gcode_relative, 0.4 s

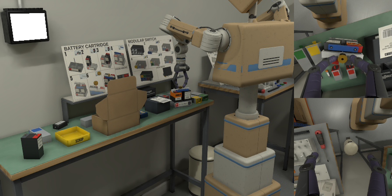R 341 -377 177, 0 0 -100, 0 100 0, 126, tips 0 -74 146, 0 74 147. L 406 164 134, 0 0 -100, 3 100 0, 34, tips 0 26 146, 0 -25 147. Base. Camera -1066 1302 602, 82 -49 -28, -52 -85 -2

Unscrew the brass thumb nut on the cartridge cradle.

T2 G91 G1 X0.3 Y-1.0 Z-0.4 A0.0 B0.1 C-45.1 S33.2
